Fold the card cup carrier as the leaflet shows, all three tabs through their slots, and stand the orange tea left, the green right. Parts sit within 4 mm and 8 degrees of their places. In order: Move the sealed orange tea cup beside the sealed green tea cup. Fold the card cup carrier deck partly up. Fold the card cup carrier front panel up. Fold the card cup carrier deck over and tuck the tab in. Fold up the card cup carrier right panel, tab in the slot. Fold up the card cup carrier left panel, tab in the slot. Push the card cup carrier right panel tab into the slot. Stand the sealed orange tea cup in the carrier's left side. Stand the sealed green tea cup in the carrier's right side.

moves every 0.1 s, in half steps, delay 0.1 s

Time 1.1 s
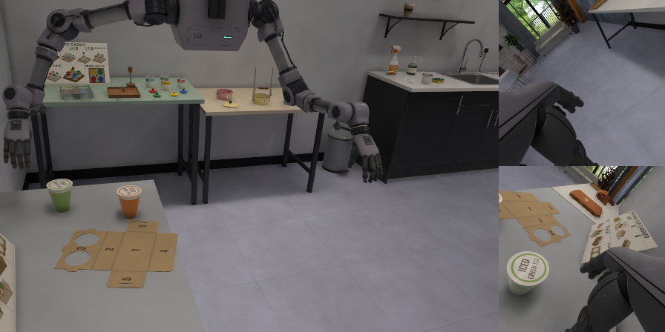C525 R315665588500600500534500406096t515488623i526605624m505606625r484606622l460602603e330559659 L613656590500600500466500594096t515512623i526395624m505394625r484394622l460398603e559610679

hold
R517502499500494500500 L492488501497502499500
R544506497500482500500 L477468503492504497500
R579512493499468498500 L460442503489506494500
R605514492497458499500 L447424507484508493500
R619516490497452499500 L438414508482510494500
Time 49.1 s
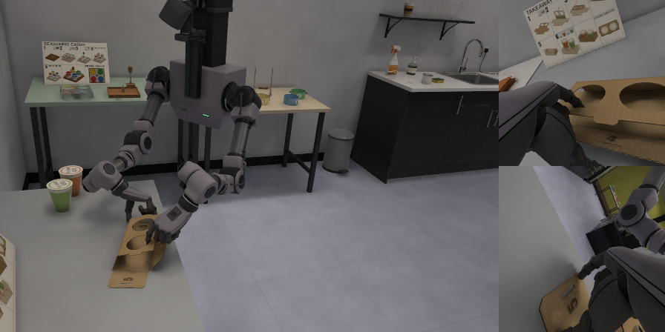C525 R422709567524590464588495547051t514502624i524591625m505544574r489540566l473537560e400667647 L447696523486598516575500566053t515500624i525407625m505457574r489460566l473462559e496679601

Rt509498500 L455462501
Ri500500501 L442456502
L436458502
Rt509498500 L430464503
L423468501
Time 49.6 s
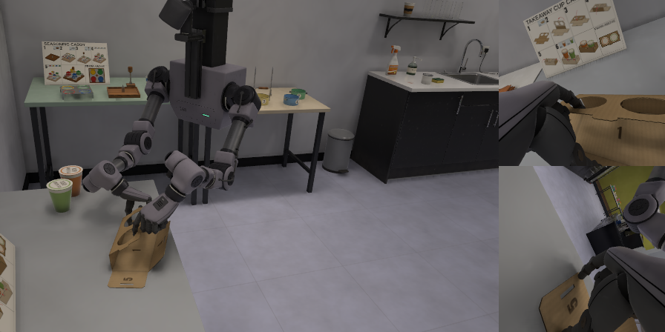C525 R422709567525590464588495548050t514502624i524591626m505544574r489540566l473537560e400667647 L433685522486598516575500566053t515500624i525407626m505457574r489460566l473462559e481672598

Rt510498500 L423474501
L424476503
L427478511
L433478521i500499500
L457480542
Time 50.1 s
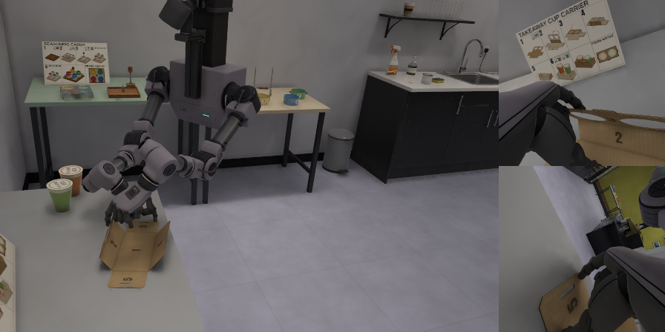C525 R422709567525590464588495548050t515502624i524591626m505544574r489540566l473537560e400667646 L415679522486598516575500566053t515500624i525408626m505457574r489460566l473462559e468664598

L476482557
Rt510497500i500499500 L490488556
L498494542
L501498523
hold
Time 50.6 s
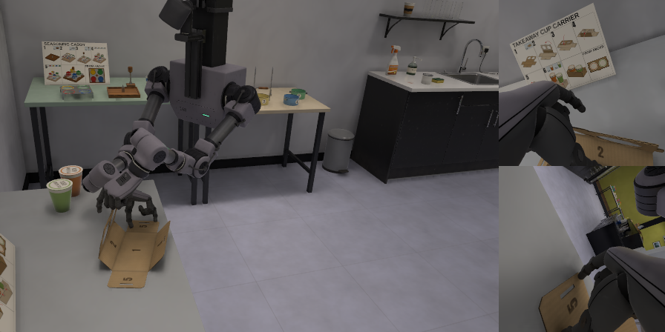C525 R422709567524590464588495548051t515502624i524591626m505544574r489540566l473537560e400667647 L408674533486598515575500566053t515500624i525407626m505457574r489460566l473462559e462667606

hold
hold
Rt510498500
hold
Rt510499501 L503504507
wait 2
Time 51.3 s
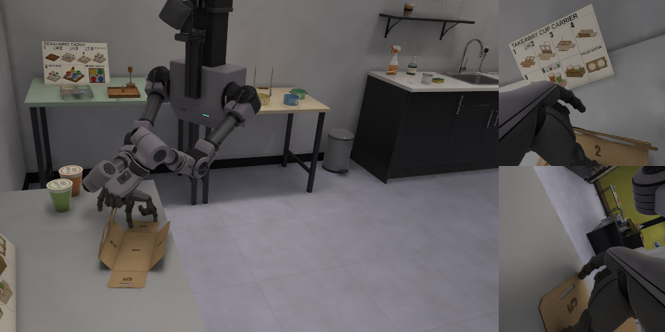C525 R422709567524590464588495548050t515502625i525591626m505544574r489540566l473537560e400667647 L408674534486598516575500566053t515500624i525407626m505457574r489460566l473462559e462667606

R501530508
hold
Rt510498499 L502504504
L509508505
L519514505500498500500
L532514504
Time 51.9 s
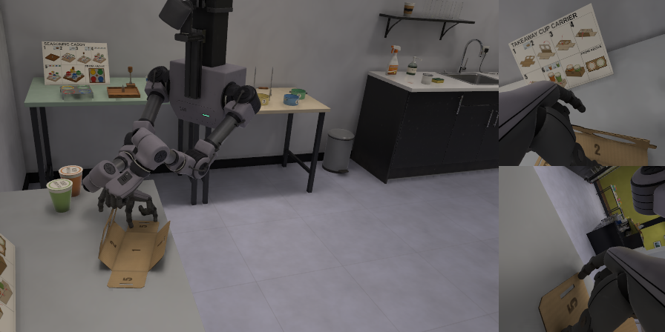C525 R422709567524590464588495548050t515502624i525591625m505544574r489540566l473537560e400667647 L409675534486598515575500566053t515500624i525407626m505457574r489460566l473462559e462667606

L541514505
L545510505
L551512507
L553516508
L559524508
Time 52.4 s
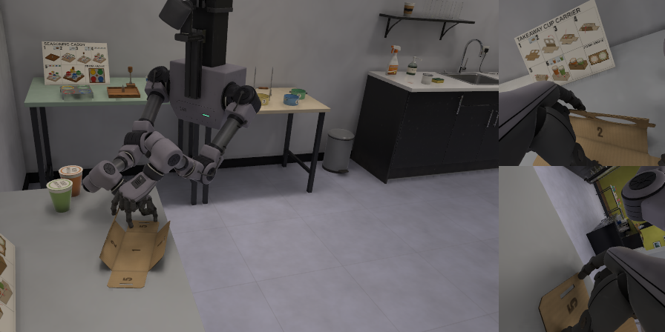C525 R422709567524590464588495548051t515502624i525591625m505544574r489540566l473537560e400667647 L420678534486598515574501567053t515500624i525406626m505457574r489460566l473462559e469673606

Ri500499501 L563532507i500501500
L565538506
Rt509499501 L563544507
L559546508500500500500
L553548508499500503500i500500499
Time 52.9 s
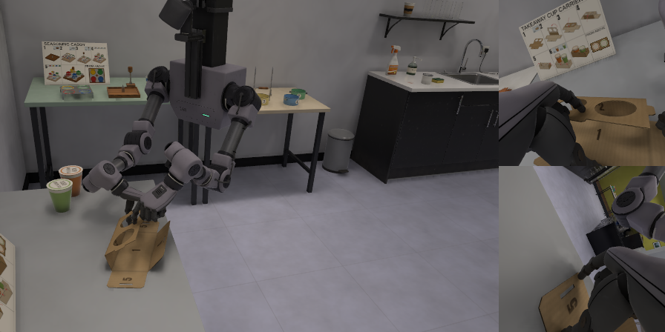C525 R422709567524590464588495548050t515502625i524591626m505544574r489540566l473537560e400667647 L437687535486598515574501567053t515500624i525407626m505457574r489460566l473462559e487683608

Rt509499500 L546548507496500506500
L533546506493500509500
L524544505491500510500i500501500
L513534505492502507500
L509526505496502506500i500501501
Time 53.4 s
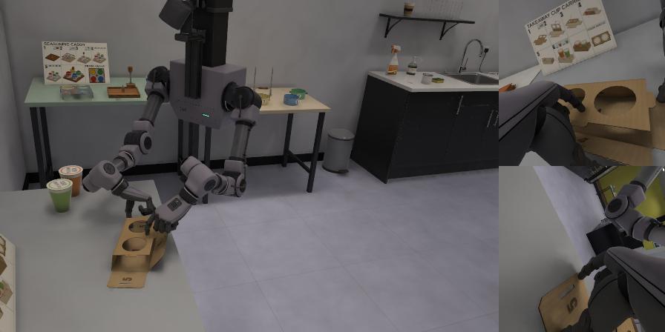C525 R422709567524590464588495548050t515502625i524591626m505544574r489540566l473537560e400667647 L444697535480597509574509567053t515500624i525407625m505457574r489460566l473462559e499689612

L504514505
hold
Ri500500499
hold
L500502504500498500500
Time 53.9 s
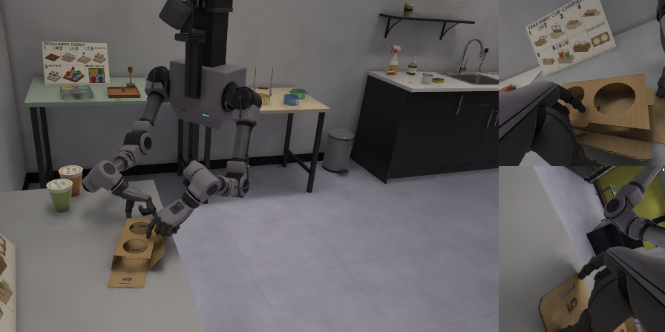C525 R422709567524590464588495548050t515502624i525591626m505544574r489540566l473537560e400667647 L445699536478597508574512566053t515500624i525407626m505457574r489460566l473462559e502691614

Rt508499500 L499502507500492500500i500501500
L497502510501484497500
Ri500499501 L495500515503474497500
L492500516503468497500
Rt508500500 L490500517505464496500
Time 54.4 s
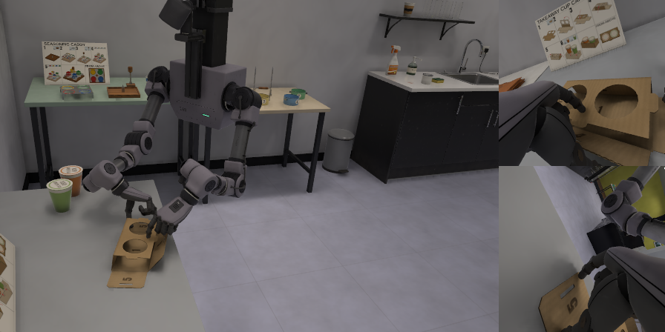C525 R422709567524590464588496547051t515502624i525591625m505544574r489540566l473537560e400668647 L444699537478597506565510576053t515500624i525407626m505457574r489460566l473462559e499692617

R501532508 L489502515507464495500
L486500514507466495500
Ri500499501 L486500514505470496500
L486500512506474498500
L487500510506478498500
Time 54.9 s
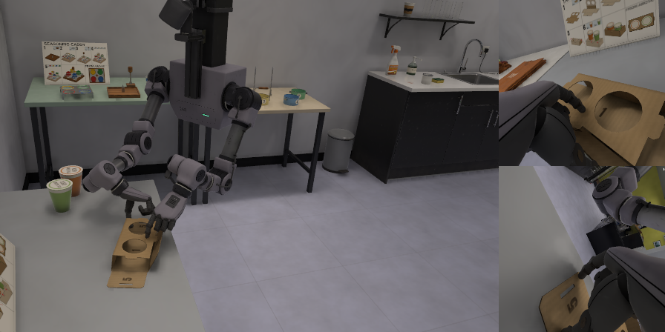C525 R422709566524590464588495547050t515502624i525591626m505544574r489540566l473537560e400667647 L440698539479598504538505593053t515500624i525408626m505457574r489460566l473462559e483693626

R502532510 L490500508504482498500t500501500
L492500507504486498500
Ri500498500 L496502506t501501500
hold
Li500499500
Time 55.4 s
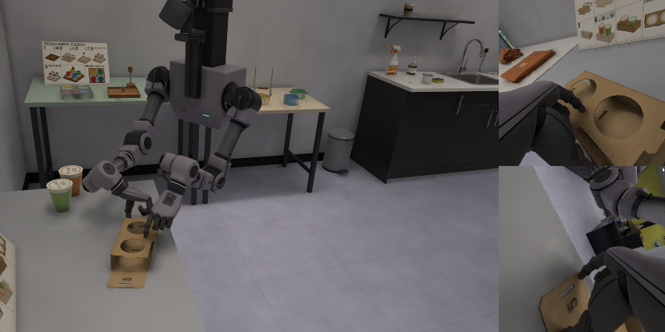C525 R422709567524590464588495547050t515502624i525591626m505544574r489540566l473537560e400667647 L438698540479598504528502596053t514500624i525408626m505457574r489460566l473462559e478692628

Rt508501501 Lt502500500
Lt502500500
Ri500498501
L500502506t502500500
L500500506499498498500
L500498506497496499500
L500498504496496502500t502501500
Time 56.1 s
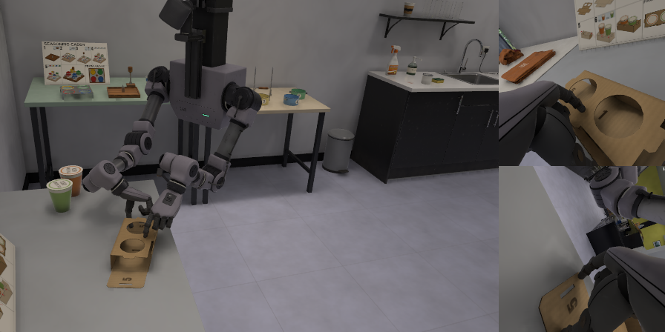C525 R422709567524590464588495547050t515502625i525591626m505544574r489540566l473537560e400667647 L438697540480598503528503596053t515500624i525407626m505457574r489460566l473462559e477692628

L500498506
L500496506498498501500
L500498506498496501500i500501500
Rt507501500 L500500506500492500500
L499502507500490500500
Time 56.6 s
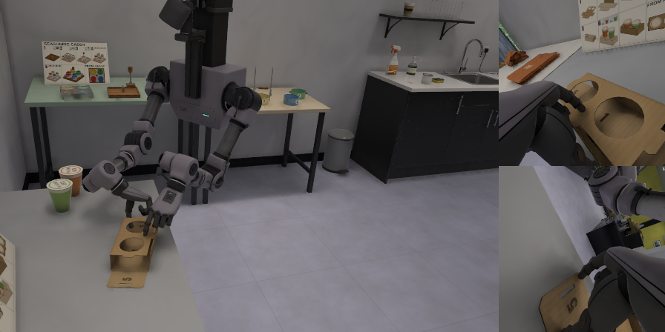C525 R422709567524590464588495547050t515502625i525591626m505544574r489540566l473537560e400667647 L437696540478598500525506597054t516501624i525407626m505457574r489460566l473462559e476692630

Ri500498500 L497502508502488499500t501500500
L497504508502488499500
L497504508502486499500
L499504507500490500500
Li500501500
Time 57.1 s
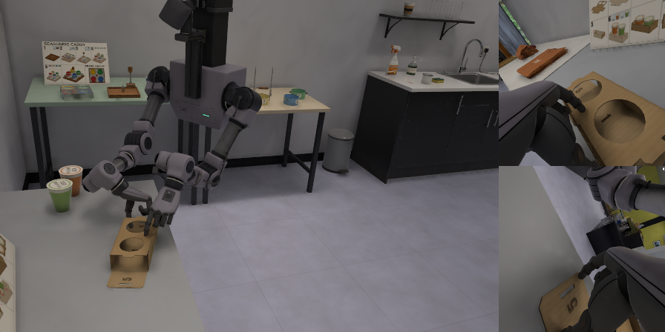C525 R422709567524590464588495547051t515502624i525591625m505544574r489540566l473537560e400667647 L437696541479598498514505599054t514500624i525407626m505457574r489460566l473462559e472691632

hold
Lt503500500
hold
L500500504
Rt507502501 L502494506
R500524506 L502480506
R501512502 L502464506t503500500
R500496500 L502456504i500499500
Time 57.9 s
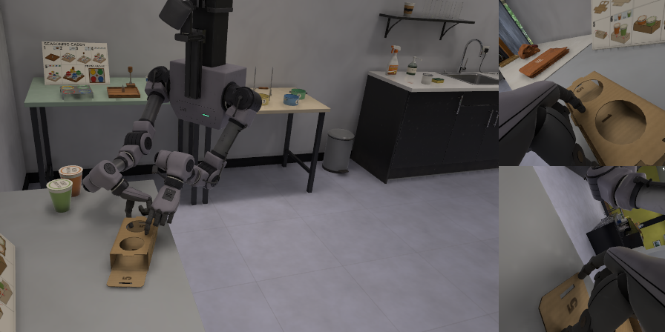C525 R422709567524590464588496547050t515502625i525591625m505544574r489540566l473537560e400667646 L437693541479598498514505599053t515501624i525408626m505457574r489460566l473462559e471691631

R500480500 L501462502
R500468500 L501476502t499500500
R499464498t496499500i500501500 L502490499t498500500
R500472500t494499500
R500486500t494499499i500502500
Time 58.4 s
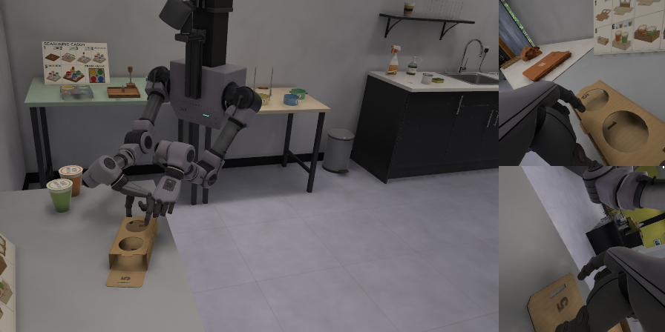C525 R422703566523591465588496546049t520503625i524589626m505544574r489540566l473537560e400666646 L437686541479598498514505599054t516500624i525407626m505457574r489460566l473462559e470689629

hold
hold
R500502500
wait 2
L498500496
hold
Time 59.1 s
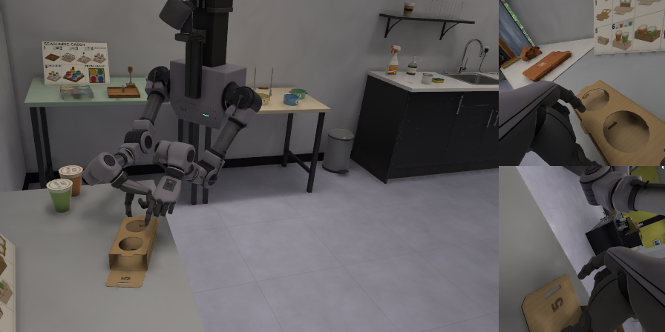C525 R422702566523591465588495546050t515502624i525591626m505544574r489540566l473537560e400666645 L437686541479598498514505599054t515500624i525407626m505457574r489460566l473462559e470688628

hold
hold
R492498506505514502500t500502500 L479500496502514499500t500498500i500501500
R483496511510528503500t500505494i500497497 L454502488502530499500t500496500i500503500
R474494515514544503500t500509489i500493493 L429502479504546498500t500490501i499509501m500500499r500500498l500500499
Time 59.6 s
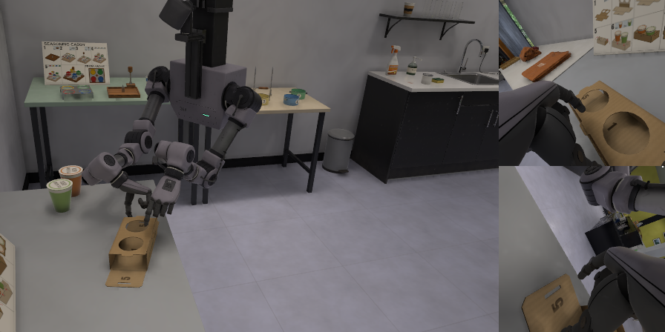C525 R421702567522591465590495543050t515503624i525591626m505544574r489540566l473537560e400667646 L436686541479598499517505598053t515500624i525407626m505457574r489460566l473462559e469688627

R467492515518554501500t500510485i499491488 L413504477504558500500t500497500i500502500m500500501r500500499l500501500
R462492518522558500500t500510489i500490487 L405502474504564500500t500502500i500499500m500500501r500500501
R460490519523560497500t500510494i499491491 L402504473504566500500m500500501r500500501l500500501
R463490520522560495500t500510498i499490495 L401502474504566498500t500503500
R462492518521558494500i499491499 L406504476504564498500
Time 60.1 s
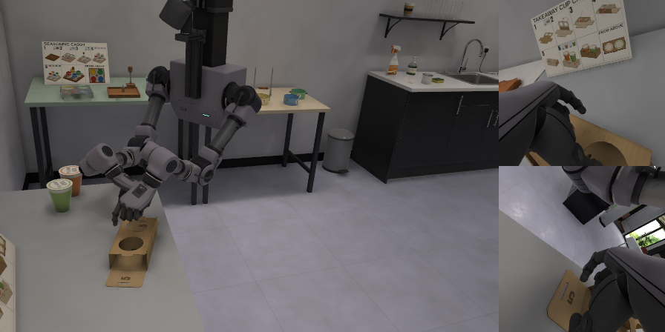C525 R412700571506596474600493497028t516518609i524577611m505544574r489540566l473537560e401676654 L414687535483598513562500578049t515497624i524410626m505457574r489460566l473463559e465677613

R460492519520558492500t500504499i500499499 L423502480504554498500
R460492519520558490500t501512496i500492496m500500498r500501498l500500498 L445502486502538499500
R459490521516560487500t500498500i500498500m500499500r500500501l500500499 L469500493500520500500
R459492521515558485500t500498501i500498500m500500501r500500501 L489502500
R459492521515558483500t500505499i499491498m500500499r500500499l500500499 L498502501
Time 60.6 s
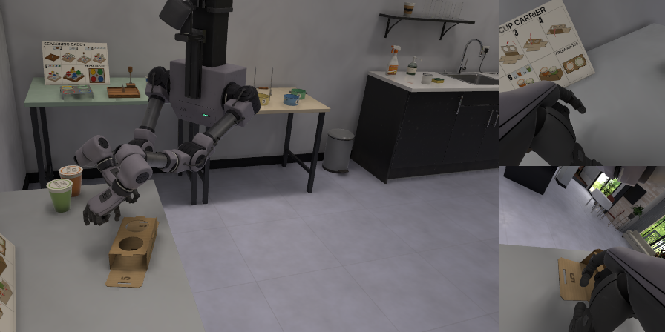C525 R401697577505599490581490442012t516528607i523567608m505543574r489540566l473537559e396684663 L397688531492597521588497546050t515498624i524410626m505457574r489460566l473462560e459656600

R461494520513556484500t500498501i500501501m500501500r500501500l500500501
R467494515509546485500t500498500r500500501
R477496512506534489500m500500501r500500501
R488498507502518495500
hold
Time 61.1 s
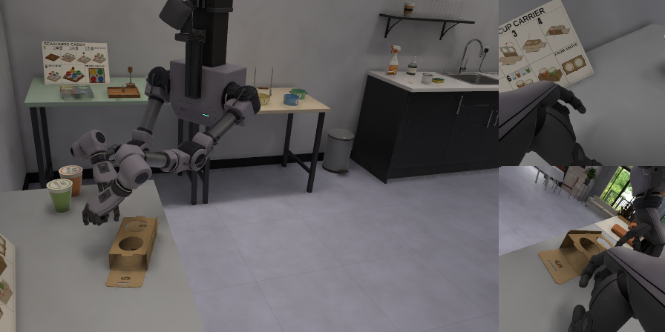C525 R393695581514599495551488415016t516525608i523568610m505544574r489540566l473537559e393688669 L397688531492597521588498547050t515498624i524410626m505457574r489460566l473462560e459657600

R500500500500500500500t500500501
hold
B500501501
B496508510
B490519524
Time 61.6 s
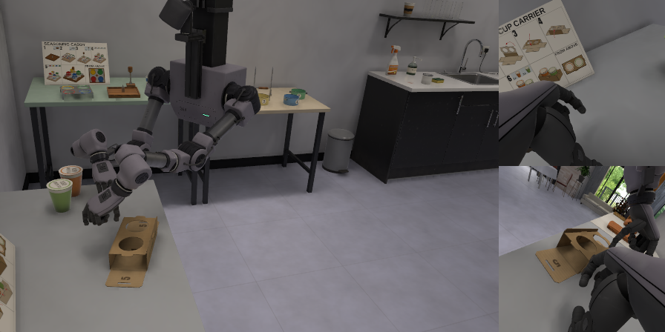C525 R393695582515599495549488414016t516525609i523568610m505544574r489540566l473537560e394688669 L397688531492597521588498547050t515498624i524410626m505457574r489460566l473462560e461657600

B485528533
B486527532
B492515518
L488500503501502502500
L480498504
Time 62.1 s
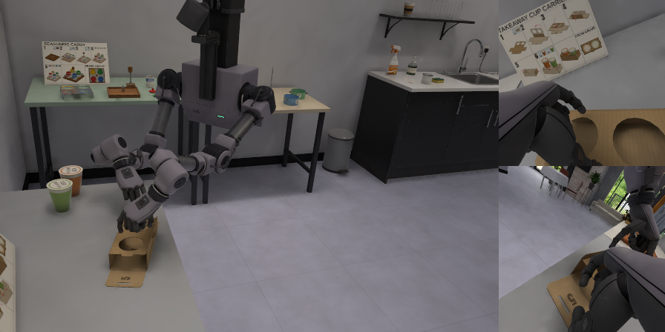C525 R417696575516599496556488418016t516525609i523568610m505544574r489540566l473537560e407688663 L427688525490597520584497555050t515498624i524410626m505457574r489460566l473462560e480657600

hold
hold
hold
hold
hold
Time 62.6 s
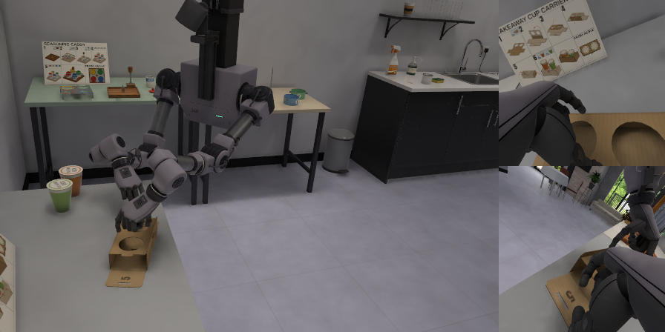C525 R415696576515599496556488418016t516525609i523568610m505544574r489540566l473537560e407688664 L424688525490597520584498554050t515498624i524410626m505457574r489460566l473462560e479657600

hold
R502500499
hold
R500518500
R502554499
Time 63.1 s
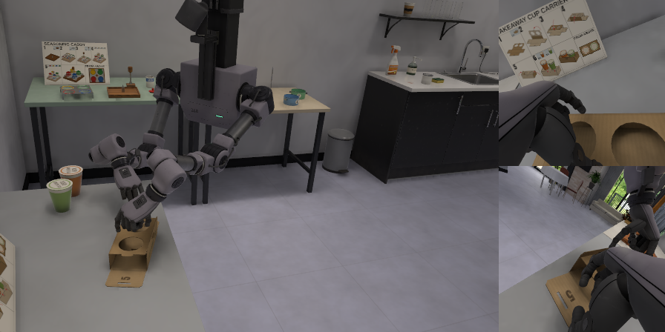C525 R414695576515599496556488418016t516525609i523568610m505544574r489540566l473537560e407688664 L423688525490597520584498554050t515498624i524410626m505457574r489460566l473462560e479657600

R502566499
R503544501
hold
hold
hold
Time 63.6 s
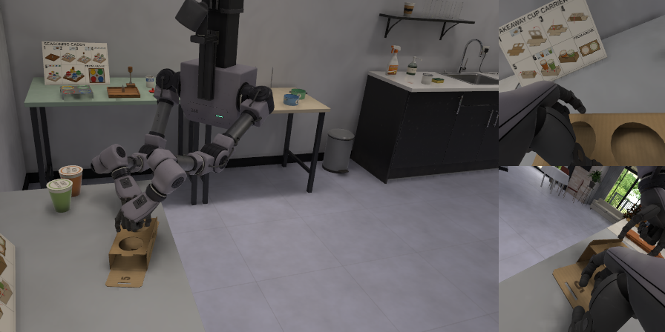C525 R415705575515599496556488418016t516525609i523568610m505544574r489540566l473537560e408690667 L423688525490597520584498554050t515498624i524410626m505457574r489460566l473462560e479657600

hold
R500508500 L503514501
R498516501 L503528501
R498524501 L503536501
R500528500 L501534502
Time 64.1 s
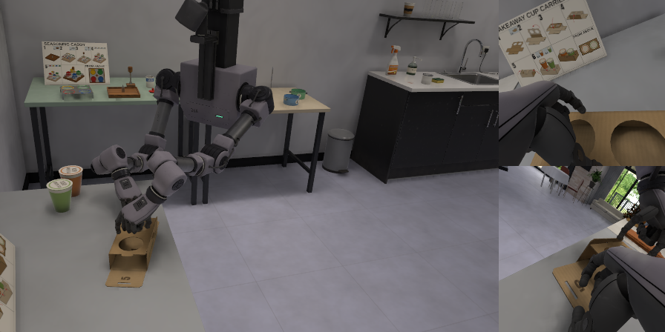C525 R415707576515599496556488418016t516525609i523568610m505544574r489540566l473537560e408691668 L424691525490597520584498554050t515498624i524410626m505457574r489460566l473462560e480658600

R500526500 L501530502
R500520500 L502522504
R500516500 L502516506
R500516500 L505518507
R499514498 L505518507i500499500
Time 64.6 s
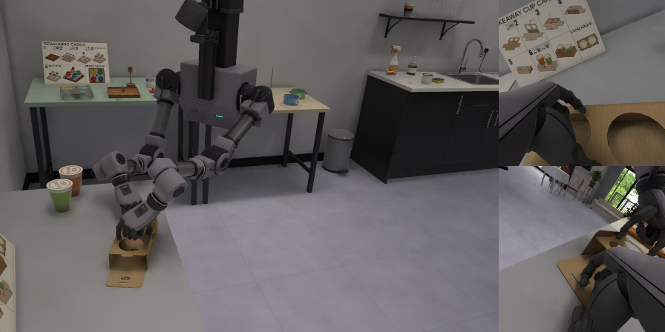C525 R414712575515599496556488418016t516525609i523568610m505544574r489540566l473537560e409692669 L424696526489597520584499554050t515499624i524410626m505457574r489460566l473462560e480660601

R500510496
R503508490
R503506486
R502506484t499500501
R501506487t498499501
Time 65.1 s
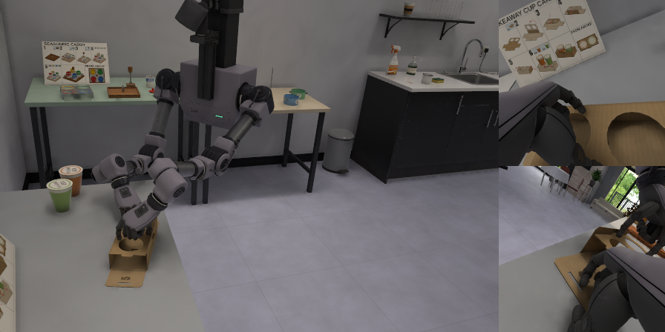C525 R414714572515599496556488418016t517525608i523568610m505544574r489540566l473537560e408690666 L424696526489597520584499554050t515498624i524409626m505457574r489460566l473462560e480661601

R503506490
R503504490 L502518506t499500500
R503500492t496501501
R503496492
R502488495t495503500
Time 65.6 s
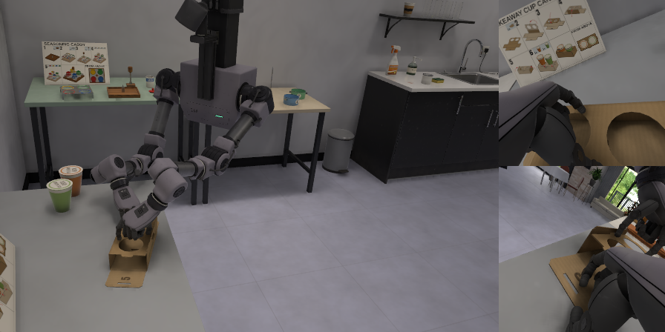C525 R414714571515599497556489418018t518523609i523568610m505544574r489540566l473537560e408689665 L424696525489597519584499554050t515498624i525409626m505457574r489460566l473462560e480660601

R502480495497500497500
R501470493493500494500t495505499
R501468491489500494500t496506498
R499464487486500493500t497507498 Li500501500
R500466485486498493500t498508497
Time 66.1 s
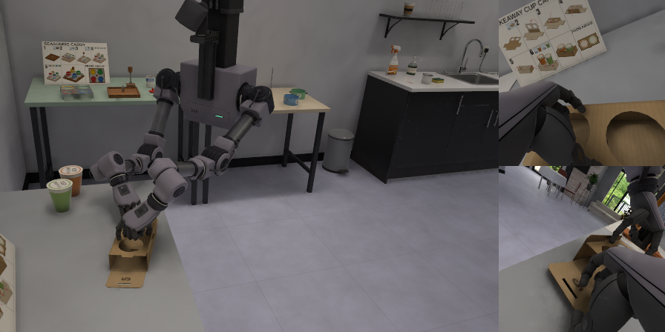C525 R415709569518598493555484418021t514520610i523568610m505544574r489540566l473537560e408689664 L424696525489598519584499554050t515497624i525408626m505457574r489460566l473462560e480660601

R501466480488498492500t498509497 Lt500502500i500502500
R501470476488500492500t498510497
R504474472491500493500 Lt501502500
R506480472493500494500t499508498 Li500502501
R506486472t500506499 Lt502502500
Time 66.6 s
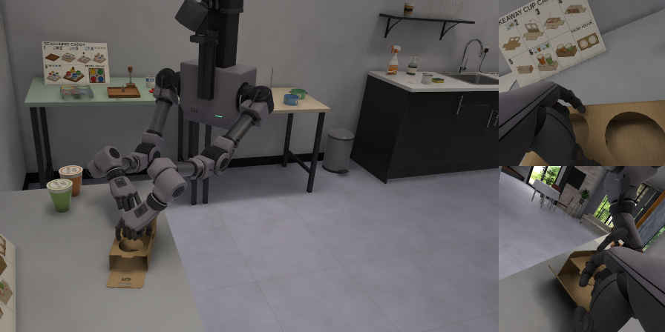C525 R414700564524596483554473420015t514526606i523568610m505544574r489540566l473537560e406687662 L424696525489598519584498554050t514498624i525409625m505457574r489460566l473462560e480660601

R506488472t501503501 Li500502501
R505492470t501500502
R506494472t501498503 Lt502502500
R505498476t501496504
R505502481t501495504
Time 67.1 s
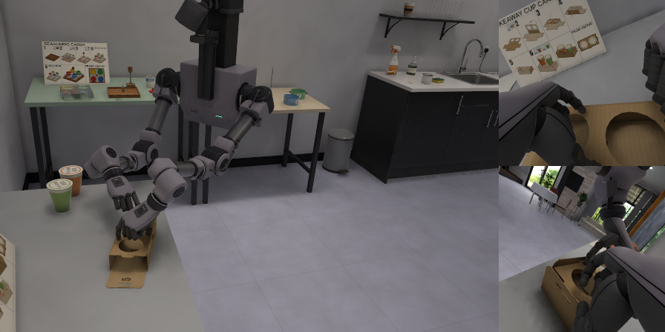C525 R415695556525595482554471421010t514531606i523568610m505544574r489540566l473537560e404681655 L424696525489598519584499554051t515499624i524409626m505457574r489460566l473462560e480660601

R504506488t501494504 Lt501499500i500501500
R504508494t500494504 Lt500493500i499505500m500500499r500500499l500500499
R504510498t500493504 Lt500487500i499510500m500500497r500500497l500500497
R504510500t500493504 Lt500486500i499513500
R503512503t500493504 Lt500490501i499510501m500500497r500500497
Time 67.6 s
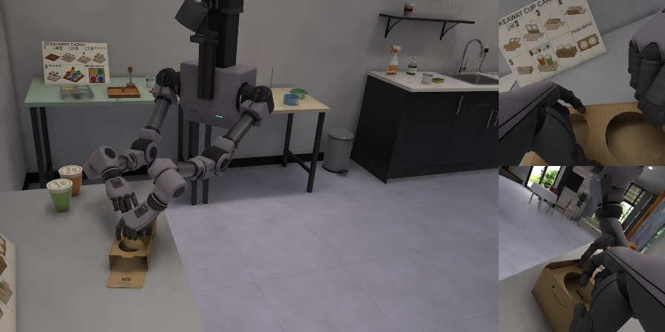C525 R415694552525595482554471421013t516528608i523568610m505544574r489540566l473537560e404679653 L424696525489597519584499554050t515498624i525409626m505457573r489460565l473462559e480660601

Rt500493504 Lt500495501i500506501m500500497r500500497l500500498
Rt499493503 Lt500499500i500503500m500500497l500500498
Lt499500500i500501500m500500497r500499497l500500498
R502514506t499493503 Lt499502500i500500499r500499499l500499499
R503506507t499493503 L502510506m500500501r500499501l500499500
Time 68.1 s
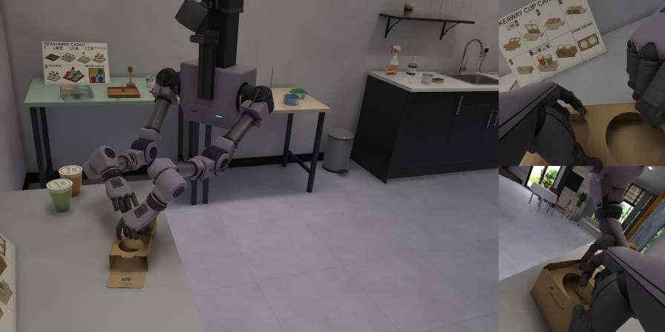C525 R415694552525595482554471421015t516526608i523568610m505544574r489540566l473537560e404678653 L424696525489597519584499554044t516493624i524412626m505456568r489459560l473462555e480660601

R501496508t498493503 L502500504i500499500r500500502l500500501
R502478510 L501486502t500503500m500500503r500500502l500500502
R499462509t498496501 L500470500t500502500r500501502
R500456504t500502499 L497460497t500503500i500498500m500500505r500501504l500501504
R499466503t501505498 L499464498m500500504r500501504
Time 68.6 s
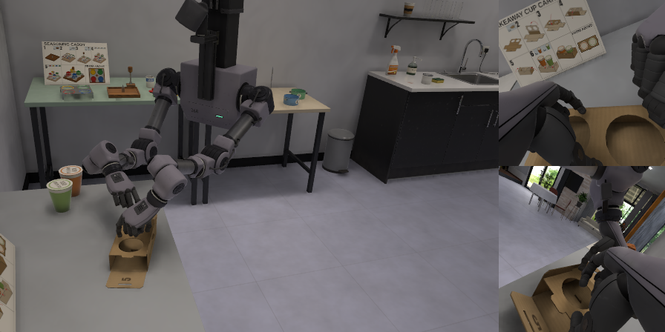C525 R415689554525595482554471421022t514519611i523568610m505544574r489540566l473537560e404678652 L424692525490597520584498554047t515496625i524411626m505457571r489460563l473462557e480658600

R502482504t501505498 L501480502
L501494502
hold
Rt500501499
hold
hold
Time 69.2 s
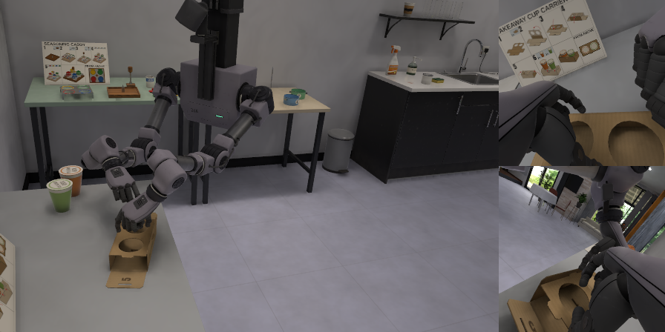C525 R416685554525595482554471421016t516525608i523568610m505544574r489540566l473537560e404677651 L424688525490597520584498554050t515498625i525409626m505457574r489460566l473463560e479657600

R498508516500498500500
R496516532501498502500
R493526552502498504500
R493530563503498503500
R495528556503496501500
